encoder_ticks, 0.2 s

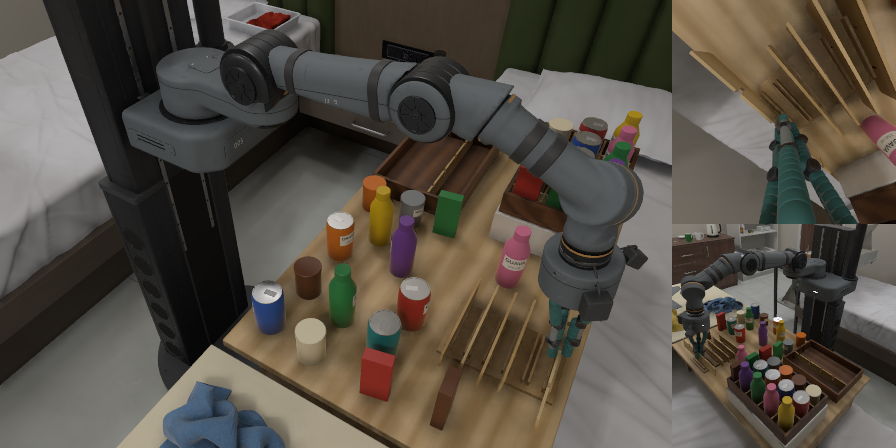R joints 3 -1 75 37 -20 72 67, 769 -21 859, 12 0 -99, -99 -3 -12, 9. Torso joints 787. Base. Camera 719 -603 1562, -38 62 -69, 85 53 0
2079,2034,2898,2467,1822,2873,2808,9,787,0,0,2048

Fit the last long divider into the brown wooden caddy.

2078,2027,2818,2505,1800,2932,2767,0,787,0,0,2048
